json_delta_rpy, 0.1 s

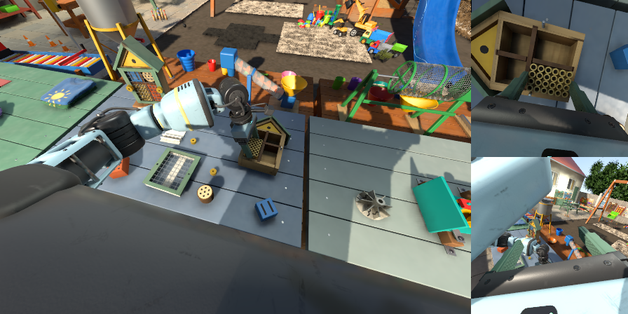R 374 -92 553, 60 80 -7, 74 -52 42, 110. L 547 52 78, -3 -35 -94, -100 7 0, 80. Base. Head 15 56. Camera 185 19 531, 54 15 -83, 26 -97 0

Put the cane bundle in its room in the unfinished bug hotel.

{"left": {"position": {"x": -0.1, "y": 0.1, "z": -2.6}, "rotation": {"roll": 0.3, "pitch": -0.2, "yaw": 0.0}, "grip": 0.68}}
